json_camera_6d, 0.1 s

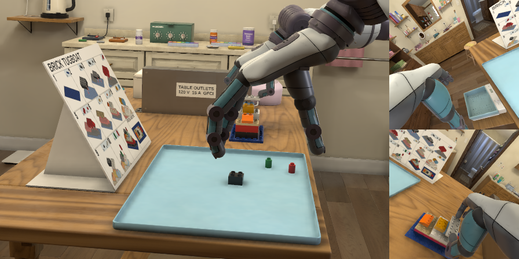R 160 -96 1892, -5 98 21, -99 -7 10, 29, tips 24 24 134, 24 92 135, 9 56 79. L 104 19 924, -3 97 23, 100 2 8, 119, tips 22 14 152, 30 -130 154, 6 -130 154. Base. Camera 438, 4 -97 -23
{"right": {"position": [0.160, -0.096, 1.892], "rotation": [-0.112, 0.205, -0.972, -0.992, -0.073, 0.099], "gripper": 0.029, "thumb": [0.024, 0.024, 0.134], "index": [0.024, 0.092, 0.135], "middle": [0.009, 0.056, 0.079]}, "left": {"position": [0.104, 0.019, 0.924], "rotation": [-0.074, -0.230, 0.970, 0.997, 0.015, 0.079], "gripper": 0.119, "thumb": [0.022, 0.014, 0.152], "index": [0.030, -0.130, 0.154], "middle": [0.006, -0.130, 0.154]}, "base": [0.000, 0.000, 0.000]}

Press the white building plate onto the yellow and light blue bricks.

{"right": {"position": [0.161, -0.095, 1.892], "rotation": [-0.112, 0.210, -0.971, -0.993, -0.070, 0.100], "gripper": 0.014, "thumb": [0.024, 0.030, 0.133], "index": [0.025, 0.086, 0.134], "middle": [0.009, 0.055, 0.080]}, "left": {"position": [0.104, 0.019, 0.924], "rotation": [-0.074, -0.230, 0.970, 0.997, 0.015, 0.079], "gripper": 0.119, "thumb": [0.022, 0.014, 0.152], "index": [0.030, -0.130, 0.154], "middle": [0.006, -0.130, 0.154]}, "base": [0.000, 0.000, 0.000]}
